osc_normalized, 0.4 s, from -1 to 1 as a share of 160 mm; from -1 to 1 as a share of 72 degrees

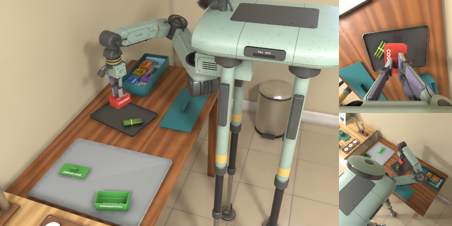R 594 46 144, 0 0 -100, 93 -38 0, 11. Base. Camera -110 1132 961, 32 -74 -60, -93 -36 -5

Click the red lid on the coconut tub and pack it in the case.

[0.023, -0.581, 0.001, -0.002, 0.001, 0.119, 1.00, 0.000, 0.000, 0.000]
